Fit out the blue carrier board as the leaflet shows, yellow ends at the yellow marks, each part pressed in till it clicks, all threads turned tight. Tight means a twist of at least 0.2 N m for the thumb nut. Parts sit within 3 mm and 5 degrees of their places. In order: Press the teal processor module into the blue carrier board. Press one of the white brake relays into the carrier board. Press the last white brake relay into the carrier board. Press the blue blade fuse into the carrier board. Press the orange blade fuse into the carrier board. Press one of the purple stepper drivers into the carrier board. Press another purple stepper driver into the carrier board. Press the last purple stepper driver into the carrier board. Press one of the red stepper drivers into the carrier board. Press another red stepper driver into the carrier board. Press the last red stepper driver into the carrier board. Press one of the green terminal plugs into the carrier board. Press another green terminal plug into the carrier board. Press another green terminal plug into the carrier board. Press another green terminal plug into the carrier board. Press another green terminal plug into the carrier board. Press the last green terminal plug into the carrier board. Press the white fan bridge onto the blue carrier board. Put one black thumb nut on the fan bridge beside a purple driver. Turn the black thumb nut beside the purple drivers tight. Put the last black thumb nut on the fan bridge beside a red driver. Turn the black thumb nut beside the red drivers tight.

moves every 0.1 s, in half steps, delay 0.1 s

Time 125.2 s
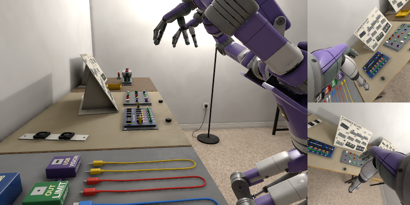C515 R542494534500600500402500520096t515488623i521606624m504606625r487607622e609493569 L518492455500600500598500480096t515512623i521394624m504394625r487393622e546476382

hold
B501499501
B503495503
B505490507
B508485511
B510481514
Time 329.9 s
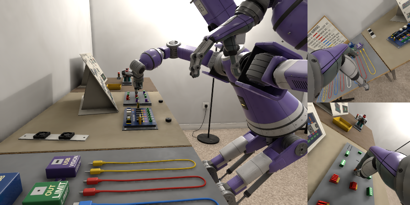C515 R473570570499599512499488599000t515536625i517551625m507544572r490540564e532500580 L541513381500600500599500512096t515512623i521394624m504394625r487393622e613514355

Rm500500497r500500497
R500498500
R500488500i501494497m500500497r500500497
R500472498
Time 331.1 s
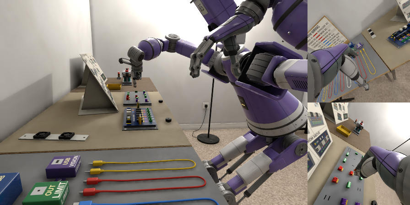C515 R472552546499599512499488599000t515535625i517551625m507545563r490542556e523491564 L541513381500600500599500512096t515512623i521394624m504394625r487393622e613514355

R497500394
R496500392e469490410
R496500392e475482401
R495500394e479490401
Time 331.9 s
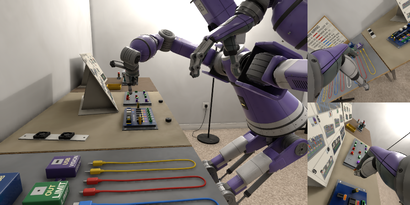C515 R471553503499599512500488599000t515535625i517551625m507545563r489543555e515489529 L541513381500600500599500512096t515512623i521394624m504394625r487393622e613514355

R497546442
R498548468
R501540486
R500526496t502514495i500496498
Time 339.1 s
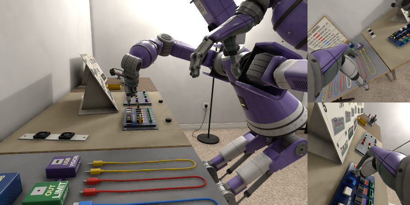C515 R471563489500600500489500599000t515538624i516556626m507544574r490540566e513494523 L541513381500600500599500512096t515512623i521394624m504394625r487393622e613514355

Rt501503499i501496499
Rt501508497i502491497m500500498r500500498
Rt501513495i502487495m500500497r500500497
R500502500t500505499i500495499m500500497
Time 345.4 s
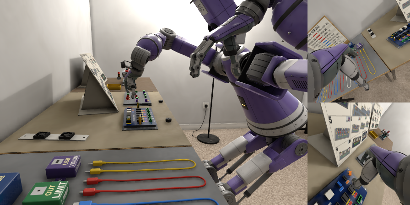C515 R471556497500600500453500588034t516510617i516575608m507544574r490540566e516486537 L541513381500600500599500512096t515512623i521394624m504394625r487393622e613514355

R500520504500478500500t501511493
R498520500500478500500t500503500i500499500
R498520500500478500500t500503500i501496499m500500499r500500499
R498520500500478500500t500502499i500499500m500500501r500500501
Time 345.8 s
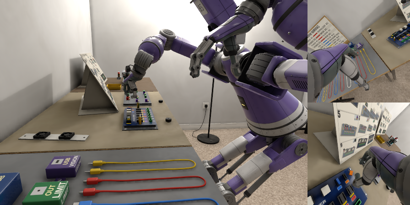C515 R471560497500600500439500579022t516520607i517569608m507544574r490540566e516487541 L541513381500600500599500512096t515512623i521394624m504394625r487393622e613514355

R498518498500478500500t501504499e499514520
R498516500500480500500r500500501e497522522
R498514500498486500500t500502499i500499499m500500499r500500499
R500506500498492500500t500502500i500501500m499500500r500500499
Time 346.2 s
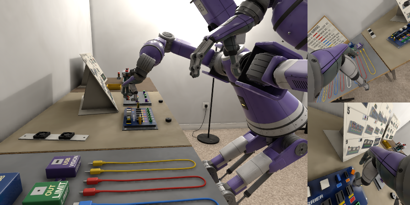C515 R470564497500600500427500569018t517523607i517568607m507544575r490540567e516490545 L541513381500600500599500512096t515512623i521394624m504394625r487393622e613514355

hold
R500500500
hold
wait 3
R500512500500504500500i500499500
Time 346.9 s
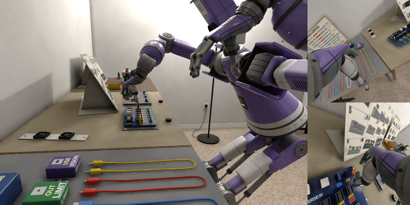C515 R470565497500600500426501567017t517525607i517569607m506544574r490540566e516491547 L541513381500600500599500512096t515512623i521394624m504394625r487393622e613514355

R500524500502508500500t500503499i500497499m501500498r500500499
R500534500502510500500t500501500i500499500m501500500r500500501
R500532500500510500500t500503499i500497499m500500498r500500499
R500528500t501500500i500500501m500500501r500500501
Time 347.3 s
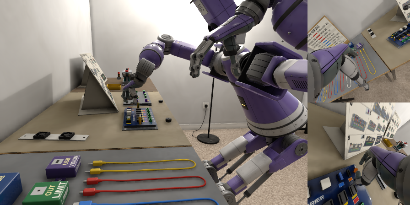C515 R470570497500600500430500571014t517526606i517567607m507544574r490540566e515493545 L541513381500600500599500512096t515512623i521394624m504394625r487393622e613514355

R500520500t500503499i500497499m500500499r500500498
R500518500t500499501i500501501m500500501r500500501
R500514500
R500508500
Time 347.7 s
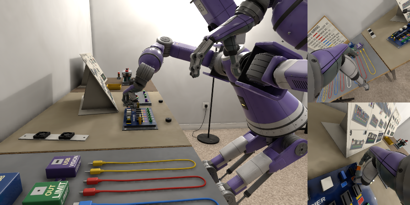C515 R470574497500600500431500572012t517528606i517566607m506544573r490540565e514496543 L541513381500600500599500512096t515512623i521394624m504394625r487393622e613514355

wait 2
Rt500502500i500497500
Rt500504500i501495500
hold
Rt499503500i500495500
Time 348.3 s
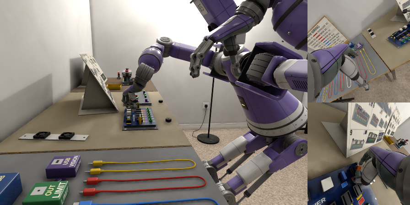C515 R470574497501600500431501572010t518529606i518565608m506544574r490540566e514497544 L541513381500600500599500512096t515512623i521394624m504394625r487393622e613514355

Rt499502500i500495500
Ri499500500
Rt500499500i501498499r500500499
Rt500501499i501497498m500500497r500500497
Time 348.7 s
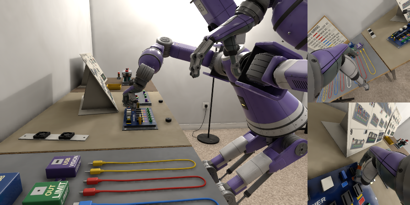C515 R470575497501600500431500572006t518532606i518562608m506544574r490540566e514497543 L541513381500600500599500512096t515512623i521394624m504394625r487393622e613514355

Ri501496498
Rt500503499i500495498m500500497r500500497
Rt500501500i500496499m500500497r500500497
Rm500500497
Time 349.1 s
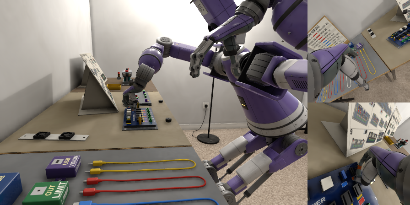C515 R470575497501600500431500572005t518532606i518561608m506544571r490540563e514497543 L541513381500600500599500512096t515512623i521394624m504394625r487393622e613514355

Rm500500497r500501498
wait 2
Rt500501499
Rt500502499i501496498r500501499
Ri501495498m500500499r500501498
Ri501496498m500500498
Rt500501499m500500499
Rt500502499
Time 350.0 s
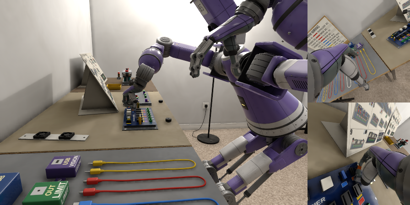C515 R470575497500600500431500572005t518532606i518561608m506544566r490542559e514497543 L541513381500600500599500512096t515512623i521394624m504394625r487393622e613514355

Ri501495498
R500496500i501496498m500501499
R500492500i501495498
R500488498r500500499
R500488500t500501499i500498499m500500501r499500500
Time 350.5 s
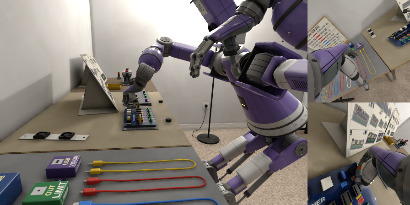C515 R470574497501600500431500572005t518532606i519560607m506545565r490542558e514497544 L541513381500600500599500512096t515512623i521394624m504394625r487393622e613514355

R500488500r500500501
R500490500i500499500m500499502
Rr500499502
hold
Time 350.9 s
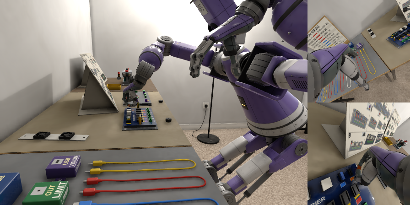C515 R470571497500600500431500572005t518532607i518560607m506544567r490542559e514495544 L541513381500600500599500512096t515512623i521394624m504394625r487393622e613514355

hold
hold
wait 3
R500486500
R500470500
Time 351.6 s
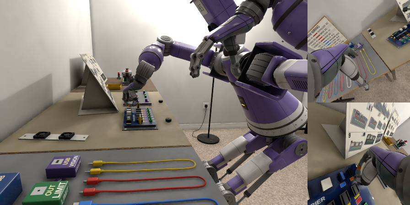C515 R470571497501600500431500572005t518532606i518560608m506544567r490541560e514495544 L541513381500600500599500512096t515512623i521394624m504394625r487393622e613514355

R500452500
R502442498
R506450494500494500500
R508466492500486500500
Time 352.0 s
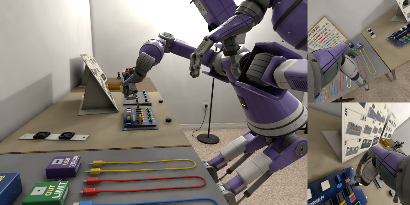C515 R471560497500600500429500571005t518532606i518560608m506544567r490541560e516490545 L541513381500600500599500512096t515512623i521394624m504394625r487393622e613514355

R509478490500476500500
R511484489500468500500
R513490487500464500500
R515494487500462500500e513486523
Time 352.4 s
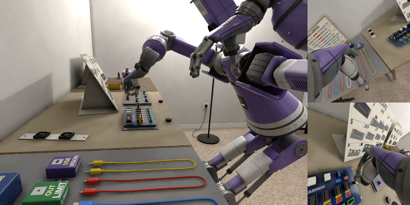C515 R473556495500600500418500557005t518532606i518560608m506544567r490541560e518488548 L541513381500600500599500512096t515512623i521394624m504394625r487393622e613514355

R515496485500462500500e511490521
R515496485500462500500e509500526
R515496485500462500500e504518532
R517496487498462500500e504524534
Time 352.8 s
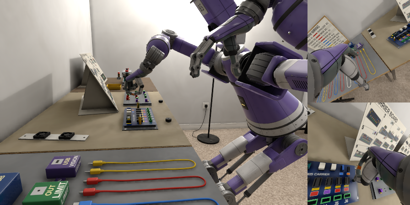C515 R476555492500600501405500532005t518532606i518560608m506544567r490541560e520486553 L541513381500600500599500512096t515512623i521394624m504394625r487393622e613514355

R517496487498462500500
R515496485500462500500
R515498485500464500500
R515500487502466500500
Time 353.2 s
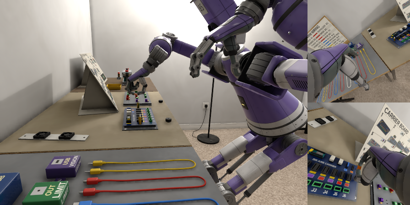C515 R479555488500600500400500504005t518532606i518560608m506544567r490541560e521489559 L541513381500600500599500512096t515512623i521394624m504394625r487393622e613514355

R511500489510476501500
R507502488522488501500
R505504488532496502500
R505504490536500504500
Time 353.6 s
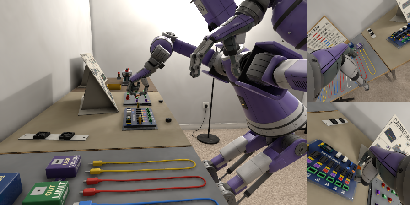C515 R481555486499599511401500489005t518532606i518560608m506544567r490541560e521489558 L541513381500600500599500512096t515512623i521394624m504394625r487393622e613514355

R504506492538500504500
R502508492540500504500
R500508492538500504500e492484421
R500508494538500504500
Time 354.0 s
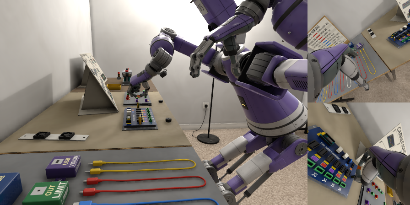C515 R482556486496592538401500489005t518532606i518560608m506544567r490541560e518485543 L541513381500600500599500512096t515512623i521394624m504394625r487393622e613514355

R502508496538500506500
R502510494538500506500e487522437
R500510494538500504500e487530437
R500512496538500504500
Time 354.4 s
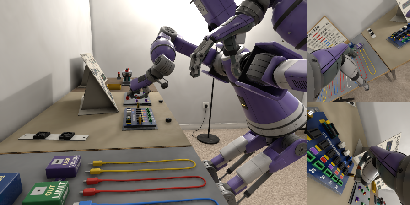C515 R482557485493578562401500489005t518532606i518560608m506544567r490541560e516485528 L541513381500600500599500512096t515512623i521394624m504394625r487393622e613514355

R500510496536500504500
R500512496532500504500
R500518498518500503500
R500524500
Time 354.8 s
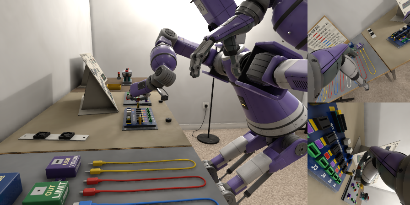C515 R482559485491560579401500489005t518532606i518560608m506544567r490541560e516489515 L541513381500600500599500512096t515512623i521394624m504394625r487393622e613514355

R500526500
R500526500
R500524500
R500520500
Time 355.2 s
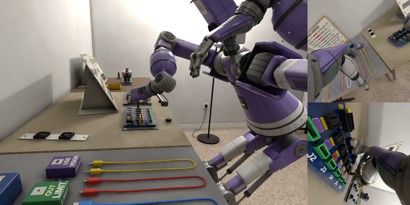C515 R482565486491560580401500489005t518532606i518560608m506544567r490541560e515492513 L541513381500600500599500512096t515512623i521394624m504394625r487393622e613514355

R500512500
hold
R500500500
hold
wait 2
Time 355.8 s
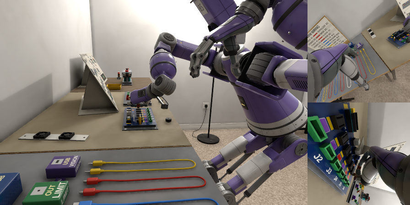C515 R482567485491560579401500489005t518532606i518560608m506544567r490541560e514494512 L541513381500600500599500512096t515512623i521394624m504394625r487393622e613514355

hold
R500486500
R502472500
R508464500496500500500
R516466501490500497500
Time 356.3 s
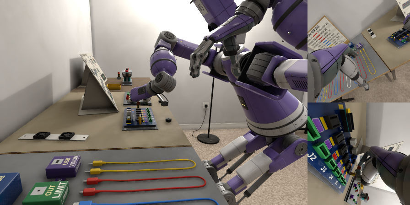C515 R482563486491560579401500489005t518532606i518560608m506544567r490541560e515492513 L541513381500600500599500512096t515512623i521394624m504394625r487393622e613514355

R524476501478500497500
R532492502468500496500
R536500504462500496500
R536502506462500496500
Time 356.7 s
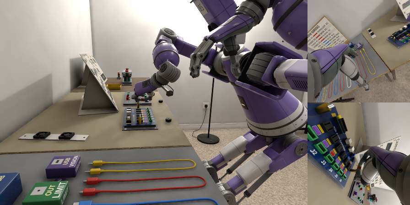C515 R488560485492574567401500488005t518532606i518560608m506544567r490541560e515488521 L541513381500600500599500512096t515512623i521394624m504394625r487393622e613514355

R534502506462500494500
R534502504462500494500t500502498
R534504504460500494500
R534508506462500494500
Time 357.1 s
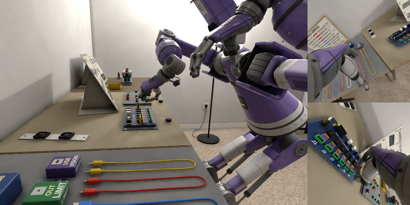C515 R496560485495590543401500488004t518532606i518560608m506544567r490541560e515487535 L541513381500600500599500512096t515512623i521394624m504394625r487393622e613514355

R536512510464502496500t500501499m500500501
R540518510464502496500
R543528512464500494500
R545536516464500494500
